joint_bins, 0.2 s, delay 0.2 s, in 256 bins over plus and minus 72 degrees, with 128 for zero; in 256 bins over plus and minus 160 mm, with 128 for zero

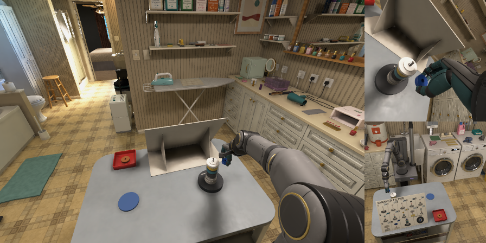R joints 83 13 63 108 -4 30 -14, 490 -157 1031, 0 0 -100, 99 -14 0, 23, tips 12 22 104, 18 58 105, 3 56 105. Torso joints 541. Base. Camera 27 139 1537, 84 -19 -51, -22 -98 0

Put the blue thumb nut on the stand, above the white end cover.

121 131 125 125 124 129 133 25 128 128 128 128 128 128 128 128 128 128 128 128 128
